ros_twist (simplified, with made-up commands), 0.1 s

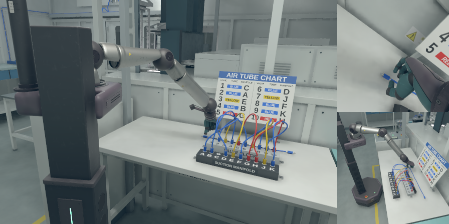R 539 -493 31, 2 7 -100, 94 -33 0, 14, tips 17 26 106, 17 68 108, 7 43 74, -10 40 66, -21 39 60. Base. Camera -784 -372 554, 95 8 -29, 9 -100 2

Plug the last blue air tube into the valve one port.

twist: {linear: {x: 0.004, y: 0.001, z: -0.072}, angular: {x: 0.03, y: 0.00, z: -0.01}}
gripper: {position: 0.014}
thumb: {thumb_x: 0.000, thumb_y: 0.000, thumb_z: 0.000}
index: {index_x: 0.000, index_y: 0.000, index_z: 0.000}
middle: {middle_x: 0.000, middle_y: 0.000, middle_z: 0.000}
ring: {ring_x: 0.000, ring_y: 0.000, ring_z: 0.000}
little: {little_x: 0.000, little_y: 0.000, little_z: 0.000}
cmd_vel: {linear: {x: 0.000, y: 0.000}, angular: {z: 0.00}}
